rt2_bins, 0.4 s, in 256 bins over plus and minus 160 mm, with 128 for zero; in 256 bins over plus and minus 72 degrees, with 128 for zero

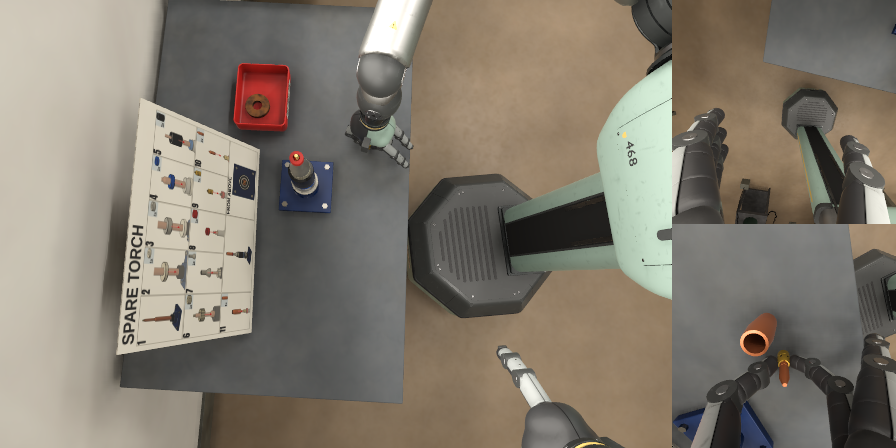R 456 -221 25, 0 0 -100, -92 40 0, 10, tips 0 -15 145, 23 91 138, 0 13 147, -23 95 135. L 339 276 345, 0 0 -100, 0 -100 0, 126, tips 0 76 145, 23 -74 147, 0 -74 147, -23 -74 147. Base. Camera 556 78 880, -1 -14 -99, -100 9 0

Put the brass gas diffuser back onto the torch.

0 129 128 140 128 128 128 255 128 128 128 128 125 131 128 128 128 128 122 132 128 128 128 128 128 128 0 128 128 128 128 128 128 128 128 128 128 128 128 128 128 128
